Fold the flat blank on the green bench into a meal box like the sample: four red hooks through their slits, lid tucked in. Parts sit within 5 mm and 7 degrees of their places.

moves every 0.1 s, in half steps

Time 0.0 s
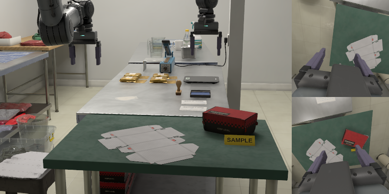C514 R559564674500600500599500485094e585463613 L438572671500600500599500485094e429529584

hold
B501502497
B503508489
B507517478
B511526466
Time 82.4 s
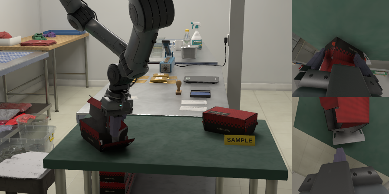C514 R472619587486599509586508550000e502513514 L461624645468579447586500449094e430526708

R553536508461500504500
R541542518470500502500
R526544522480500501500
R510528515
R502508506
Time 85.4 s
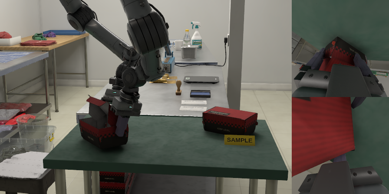C514 R474624605473596506584521550000e499527532 L460624643468579448585501448094e430527707

R497512503 L505500496
R505504491 L506498508
R515492477501500502540 L506494523500498497460
R525464480498500501540 L495490551506502492460
R528436493496498501540 L484486571511504485460
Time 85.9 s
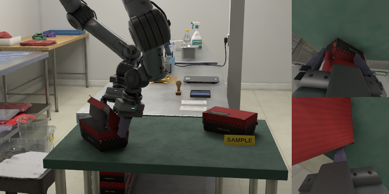C514 R476624602472596506584521550000e501525529 L461623647469580448585500448094e428525711

R528422505496498501540 L470482574513506479500
R529418510494498502540 L462480560514508473460
R525418521493498501540e559486539 L453478528511512470460e416474559
R519424539493498501540e578484565 L450476503508512470460
R507442559490498503540e576490598 L448474491507512468460
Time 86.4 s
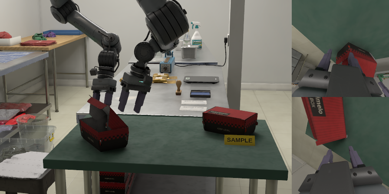C514 R483600607472596501583524551061e515521536 L450617661488591461578484440053e406519728

R488466573485498504533e575490630 L444474486507514468460
R476492580483498504500e559490649 L443474488507514468461
R470514580481500505500e532494651 L446476485506514466500
R460524577480500507500e511494647 L450478477506512466500
R458526569481498505500e500488638 L452480467507510471500
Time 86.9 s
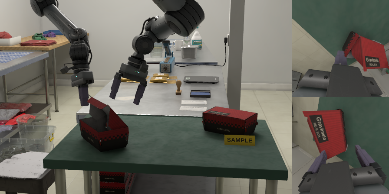C514 R478599626467594487581535547094e527519574 L437611657510594466563468430000e382511734

R463528536e496488586 L462488445508508478500
R468530503497500500500e497494534 L472496419508506485500
R481520487e498500510 L478500401508504488500
R493506495 L483500405509502490500
L502506415509502490500
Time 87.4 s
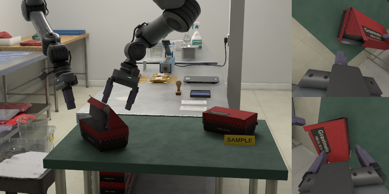C514 R470605632466592481580539545094e527517586 L427609636525593473553464423000e375520724

L522512414509502490500e536564431
L542516419509502490500e551562427
L552516428509502490500e555552428
L546514443508502491500
L534512456505502493500
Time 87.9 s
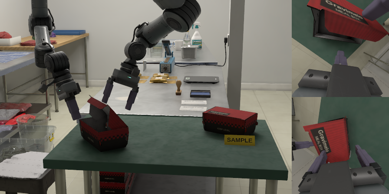C514 R470605632466592481580539545094e527517586 L436613615533592480547466419000e387535705

L519508476
L508502494502500499500
hold
hold
R488512495e499500506
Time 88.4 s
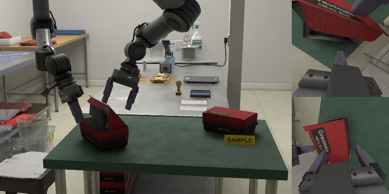C514 R470605632466592481580539545094e527517586 L439614612534592481547466418000e390537701

R477524491e499500511
R477528491e494504508
R481524490
R481524490
R482526491 L500500500
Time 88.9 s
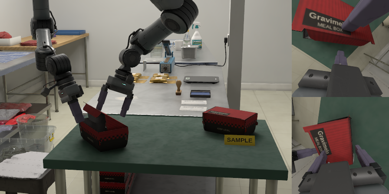C514 R464612630466592481580539545094e525519587 L439614612534592481547466418000e390537701

R486526493 L506502508
R491524495 L516504516
R497516497 L525502518
R499506498 L527500517
L524500514e506496511
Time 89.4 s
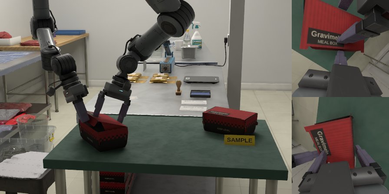C514 R462617629466592481580539545094e522521587 L443614615535592481547466418000e389536703

L517502512
R499506498 L509506505
R496512498 L500514500
R495514497 L499516498
R495514497 L497516500
